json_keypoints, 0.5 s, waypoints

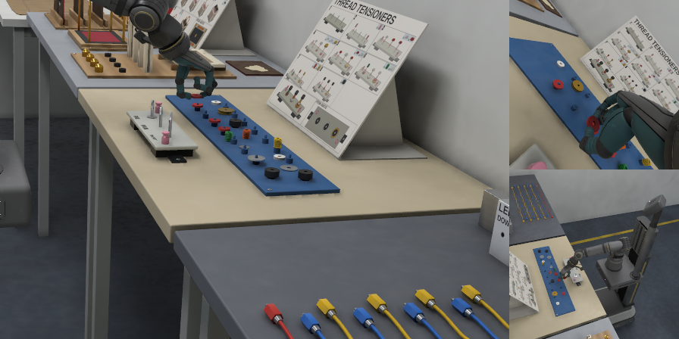R 522 91 57, 5 1 -100, 99 13 5, 10, tips 15 23 90, 15 54 91, 6 38 54. Base. Camera 35 -1536 470, 34 89 -31, 94 -33 8
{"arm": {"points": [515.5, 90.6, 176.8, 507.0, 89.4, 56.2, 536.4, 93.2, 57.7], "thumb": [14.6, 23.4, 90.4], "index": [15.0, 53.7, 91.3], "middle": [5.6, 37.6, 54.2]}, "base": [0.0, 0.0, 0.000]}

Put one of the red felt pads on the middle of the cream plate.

{"arm": {"points": [430.5, 7.1, 190.8, 425.5, 6.5, 70.5, 445.4, 8.3, 71.4], "thumb": [14.9, 25.8, 88.9], "index": [15.6, 49.5, 89.6], "middle": [5.6, 37.6, 54.1]}, "base": [0.0, -0.1, 0.000]}
